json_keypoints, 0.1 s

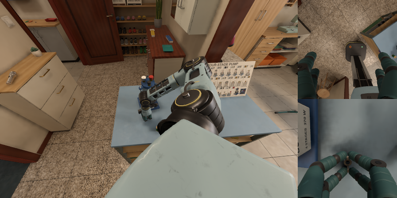R 325 -377 21, 0 1 -100, -85 53 1, 0, tips 19 -8 131, 19 9 131, -19 10 131, -19 -7 131. L 441 182 560, 0 0 -100, 0 -100 0, 112, tips 19 66 131, 19 -66 131, -19 -66 131, -19 66 131. Base. Head -57 50. Camera 95 -66 696, 35 -54 -77, -83 -55 0
{"right": {"points": [325.5, -377.4, 140.7, 333.6, -382.1, 20.7, 316.4, -371.4, 20.8], "thumb": [18.6, -7.9, 130.5], "index": [18.6, 8.6, 131.0], "middle": [-18.6, 9.6, 130.7], "ring": [-18.6, -6.9, 131.3]}, "left": {"points": [440.7, 181.6, 680.1, 440.5, 115.8, 560.1, 440.5, 247.5, 560.2], "thumb": [18.6, 66.1, 131.0], "index": [18.6, -66.1, 131.0], "middle": [-18.6, -66.1, 131.0], "ring": [-18.6, 66.1, 131.0]}, "base": [0.0, 0.0, 0.000], "head": [-0.988, 0.870]}

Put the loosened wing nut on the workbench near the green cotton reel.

{"right": {"points": [325.7, -377.5, 140.9, 336.5, -383.8, 20.9, 313.9, -369.8, 21.0], "thumb": [18.6, -11.9, 130.5], "index": [18.6, 12.6, 131.0], "middle": [-18.6, 13.6, 130.7], "ring": [-18.6, -10.9, 131.2]}, "left": {"points": [440.6, 181.7, 680.1, 440.6, 115.9, 560.1, 440.6, 247.6, 560.1]}, "base": [0.0, -0.1, 0.000]}
